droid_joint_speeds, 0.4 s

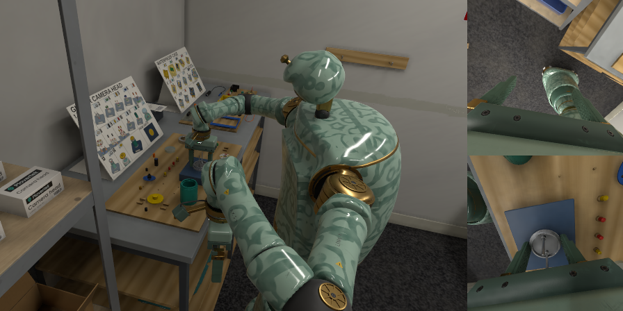R joints 70 62 -63 122 120 -121 20, 415 -281 916, 0 0 -100, 98 -21 0, 59. L joints 109 70 -85 138 143 -119 109, 341 271 1021, 0 0 -100, -1 -100 0, 110. Torso joints 286. Base. Camera 359 801 1586, -5 -87 -50, -100 2 8

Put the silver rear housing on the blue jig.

[-0.01, -0.01, 0.00, 0.00, -0.02, 0.01, 0.00, 0.37, 0.00, 0.00, 0.00, 0.00, 0.00, 0.00, 0.00, 0.00, 0.000, 0.000, 0.000, 0.000]
